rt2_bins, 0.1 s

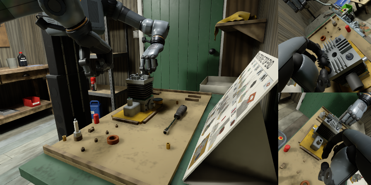R 463 -289 216, 0 0 -100, -5 100 0, 0, tips 17 34 107, 25 58 109, 6 44 75, -13 40 67. L 481 1 177, 0 1 -100, -6 100 1, 0, tips 17 -36 107, 25 -57 108, 6 -45 65, -13 -42 57. Base. Camera 848 -650 301, -53 81 -26, 84 54 -5

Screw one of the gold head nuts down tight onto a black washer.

0 128 128 128 128 128 128 255 128 128 128 128 128 128 128 128 128 128 128 128 128 127 128 127 129 83 255 128 128 128 128 129 127 128 128 128 128 128 128 128 128 128
